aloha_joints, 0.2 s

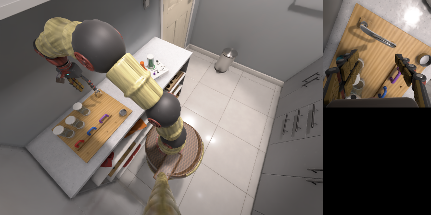R joints -4 15 22 78 0 65 63, 652 39 206, -1 -1 -100, -86 -51 1, 74. Torso joints 174. Base. Camera 13 140 795, 25 -38 -89, -83 -55 1
[-0.064, 0.266, 0.384, 1.356, -0.008, 1.140, 1.101, 0.56, 0.174, 0.000, 0.000, 0.000]

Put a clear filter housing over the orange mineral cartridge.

[-0.105, 0.284, 0.381, 1.339, -0.006, 1.134, 1.048, 0.56, 0.174, 0.000, 0.000, 0.000]
